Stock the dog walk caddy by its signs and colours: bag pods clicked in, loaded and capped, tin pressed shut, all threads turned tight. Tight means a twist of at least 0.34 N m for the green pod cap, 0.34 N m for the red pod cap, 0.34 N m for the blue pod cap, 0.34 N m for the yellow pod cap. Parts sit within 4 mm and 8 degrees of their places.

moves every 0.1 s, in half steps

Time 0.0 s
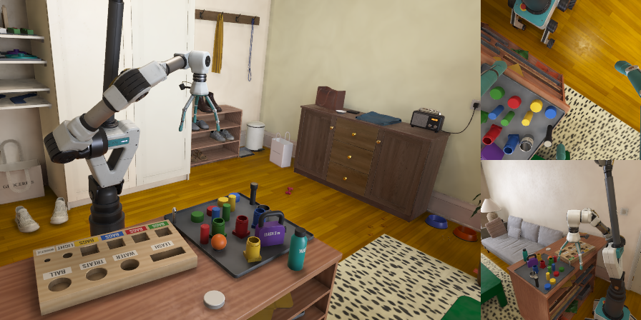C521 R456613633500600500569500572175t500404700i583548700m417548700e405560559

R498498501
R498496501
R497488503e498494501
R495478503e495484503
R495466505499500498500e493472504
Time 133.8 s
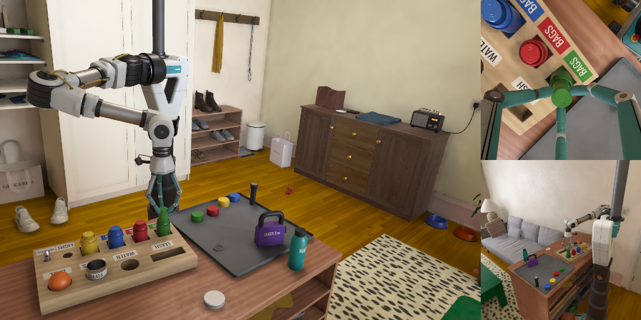C521 R442659517501600502560498580027t500482699i518511699m483510699e352561519

R501538504
R500534502
R500528502
R499522504
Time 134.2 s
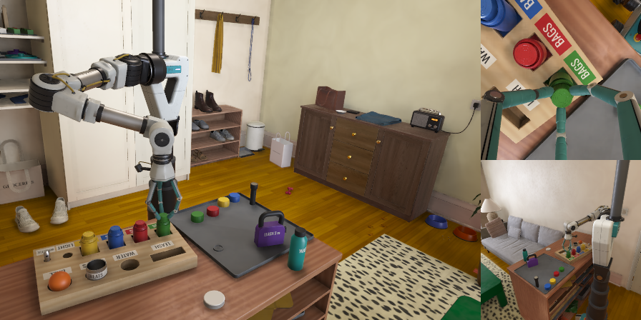C521 R442665517501600502560498580027t500482699i518511699m483510699e354563519

R499516504t500508498i486492495m514494496
hold
hold
hold
hold
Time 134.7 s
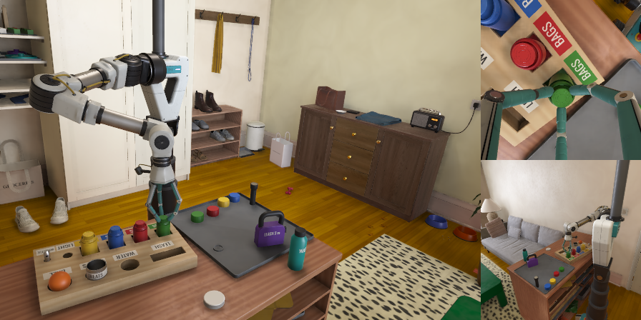C521 R442666518501600502560498580027t500481699i518510699m483511699e354564519

Rt500506498i489495496m510495497
R500496502t500502499i496498499m503498499
R500494502t500499500i501500500m499500500
R501490502t500499500i501501500m499501500
R501482502t500498500i501501500m499501500
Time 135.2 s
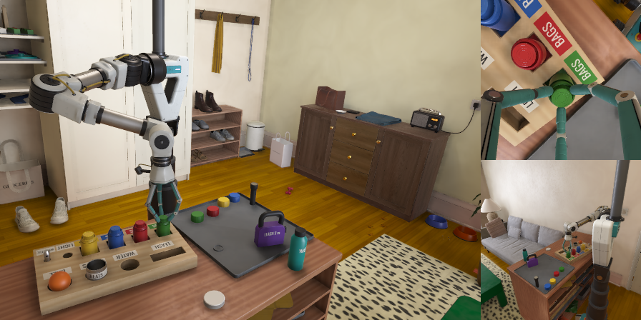C521 R442666517501600502560498580030t500480699i520511699m481511699e354563519

R503472507500498500500t500499500
R508462518500492500500t500497500i503501500m497502500
R520458536498482500500t500491500i508504500m492504500e509490496
R537466562498466500500t500485500i512507500m488507500e533494489
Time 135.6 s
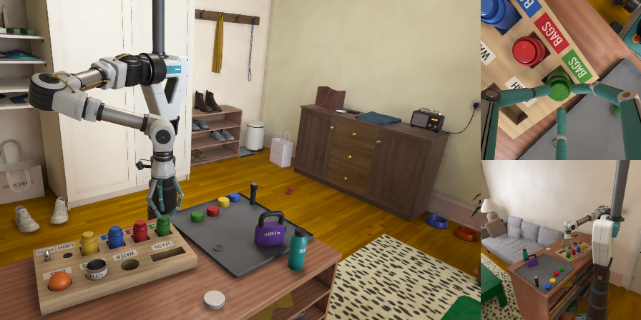C521 R443661519501600502557498582040t500475699i524513699m478514699e354562519

R556478587498452500500t500487500i510506500m489506500
R569492609498438500500
R574502620498432500500
R579510627500428500500
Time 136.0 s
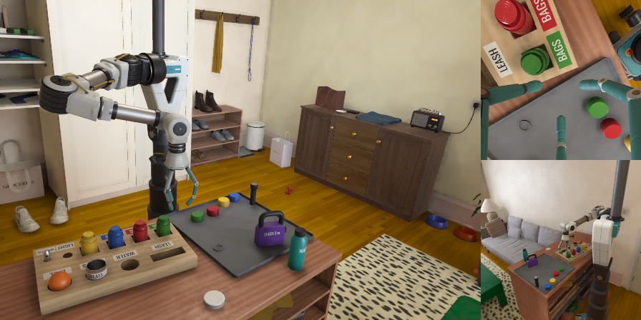C521 R453659534501600501529499596063t500462699i533519699m467520699e365564516

R579514629500428500500e618526487
R580518630500428500500e627526493
R580518630498428500500e633526501
R580520630498428500500e637530510
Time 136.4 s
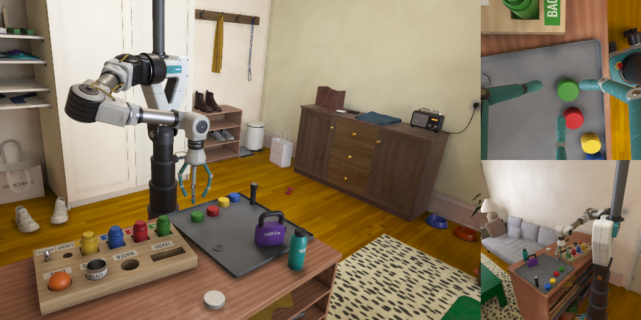C521 R466662555500600501489499599064t500462699i533519699m467520699e387569514

R579522629498428500500e639528518
R579522629500428500500
R579524629500428498500
R577530627500430500500
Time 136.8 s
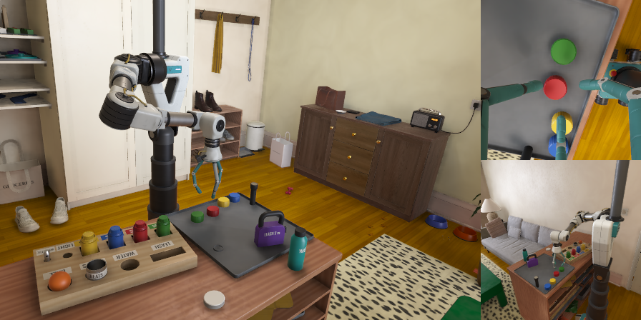C521 R479666575500600500451500587064t500462699i533519699m467520699e411573518

R574536622500432500500
R564544603500442500500
R551550582500454498500
R531548552500470498500
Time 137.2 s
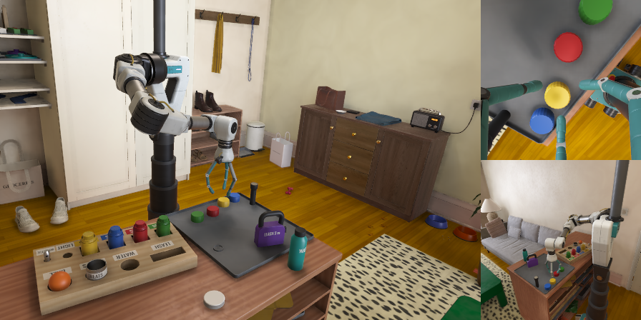C521 R490673592499600500424499565064t500462699i533519699m467520699e431579527

R516540528
R506524512
hold
R499504504
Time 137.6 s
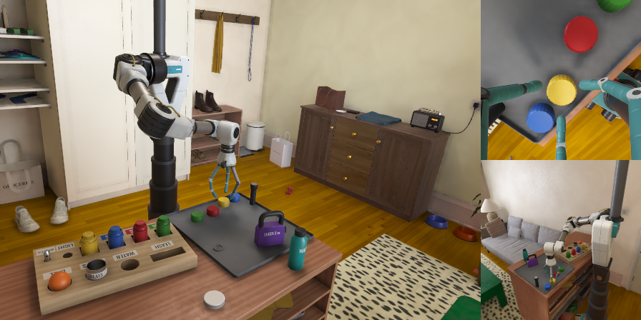C521 R492678596500600500420500560064t500462699i533519699m467520699e434582530

hold
hold
hold
R500504502
R500512502
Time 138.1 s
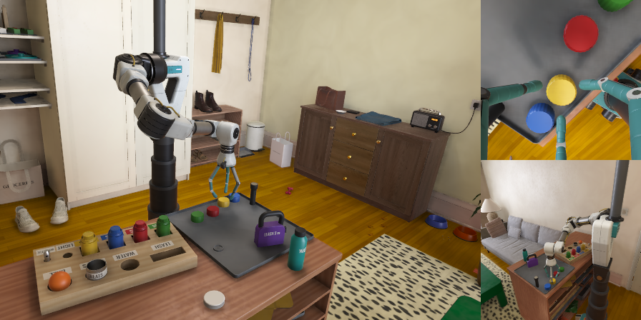C521 R492679596500600500420500560064t500462699i533519699m467520699e433582530

R500524502
R501532502
R501532504
R499526504t500502500i498499500m502498500
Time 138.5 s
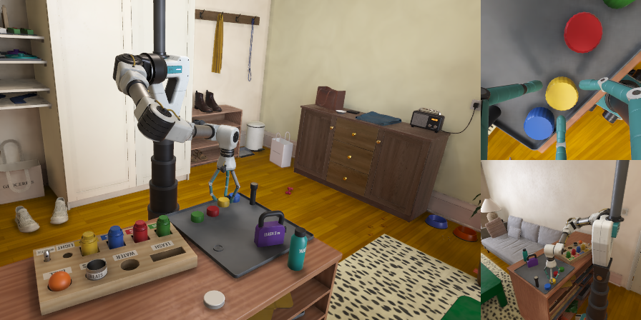C521 R492683596500600500420500560064t500462699i533519699m467520699e433585531

R499518504t500504500i496498500m504497500
Ri496498500
Rt500504500i496498500m504498500
Rt500504500i496498500m504498500
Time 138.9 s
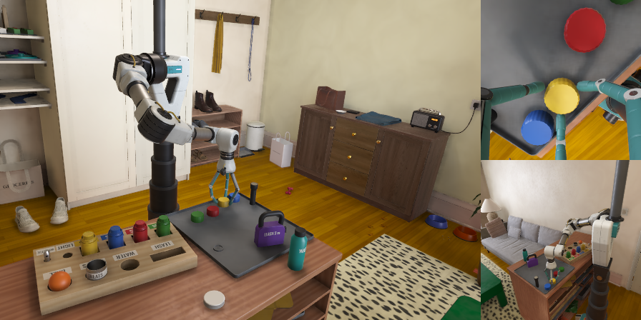C521 R492686596500600500420500560054t500466699i529517699m471517699e433586531

Rt500504500i496498500m504498500
Rt500504500i496498500m504498500
Rt500499500i500501500m499500500
Rt500505499i492496498m508495498
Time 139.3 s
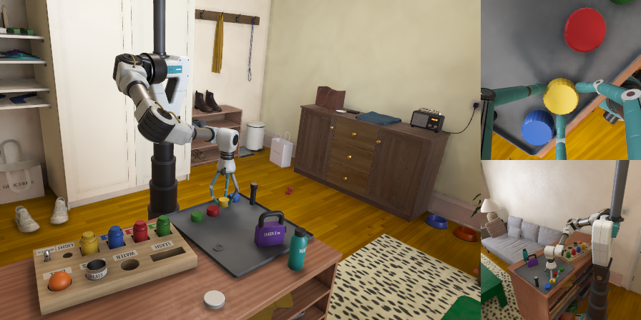C521 R492686596500600500420500560049t500469699i527516699m473515700e433586531

R500494502t500511497i484491495m516491495
R500482502t500516496i479487493m522488493
R493464494
R482442481
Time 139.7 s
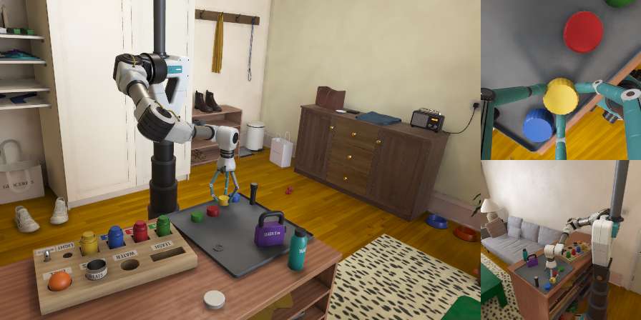C521 R492683595500600500420500560045t500471698i526514699m475515699e433585531

R462430460500502500500i479489494m520488494
R439428436500504500500e425442445
R421434416
R407446404500504502500
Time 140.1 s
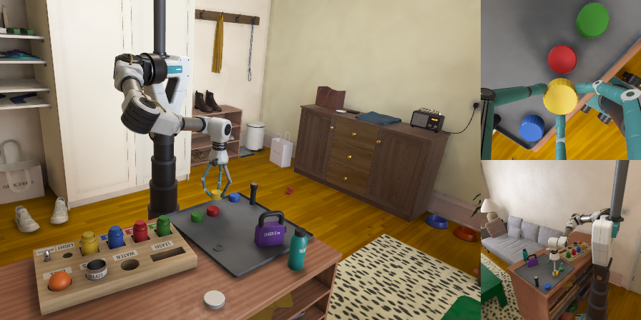C521 R482672584501600500421500561045t500471698i525515699m475514699e423577523

R402456399500506502500
R401464397500506502500
R401470395500506500500
R401472395500506500500
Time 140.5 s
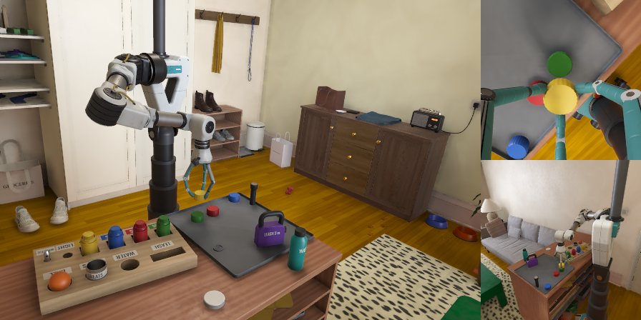C521 R466666567500600500423500564045t500471698i525515699m475514699e399570515

R401472395498506501500
R401472397498506501500
R401472395498506501500
R401474395
